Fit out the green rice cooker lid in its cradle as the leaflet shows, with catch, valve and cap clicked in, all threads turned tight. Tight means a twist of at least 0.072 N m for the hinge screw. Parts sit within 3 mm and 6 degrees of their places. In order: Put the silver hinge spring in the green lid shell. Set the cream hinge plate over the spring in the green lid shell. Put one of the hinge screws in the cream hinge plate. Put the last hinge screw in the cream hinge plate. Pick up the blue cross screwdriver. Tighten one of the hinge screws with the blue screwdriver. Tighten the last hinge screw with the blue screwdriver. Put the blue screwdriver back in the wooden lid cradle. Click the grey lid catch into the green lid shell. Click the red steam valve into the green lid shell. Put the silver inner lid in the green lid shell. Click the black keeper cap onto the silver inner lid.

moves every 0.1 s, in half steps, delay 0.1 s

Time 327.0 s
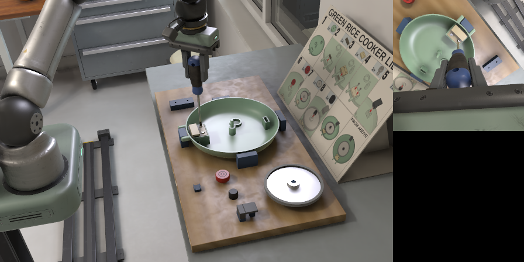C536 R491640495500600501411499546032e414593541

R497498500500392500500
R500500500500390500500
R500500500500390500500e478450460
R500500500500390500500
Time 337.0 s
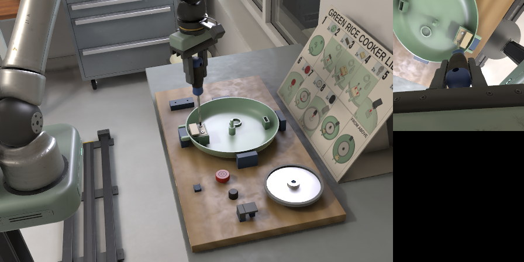C536 R491641495499600501421500439032e408577529

R500504500497610500500e521560547
R501504498497612500500
R501504498497604500500
R500504500497564500500
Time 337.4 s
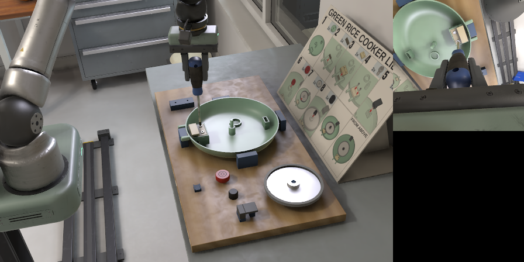C536 R491641495499600502402499519032e413589539

R500504500498524499500
hold
hold
R500504500500492500500e502504501
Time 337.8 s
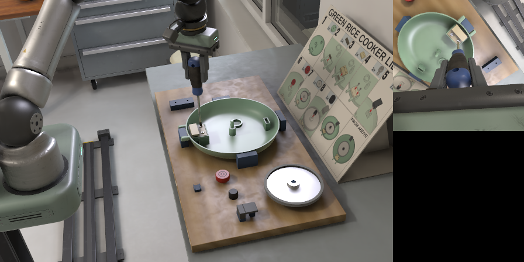C536 R491641495500600501411499545032e414593541

R498502499500482500500
R498492499500482500500
R500480500500486500500
R500476500498476499500
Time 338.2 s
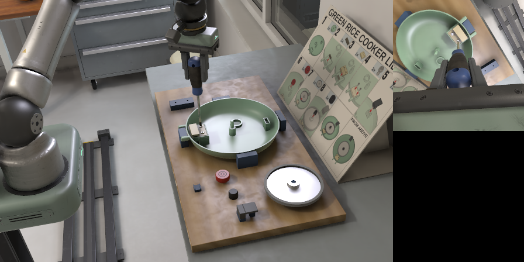C536 R491641495500600501407499536032e413592541

R502478504498460499500
R509478517498438499500e487470482
R520480536500416500500e487468477
R533486562500406497500e489470478
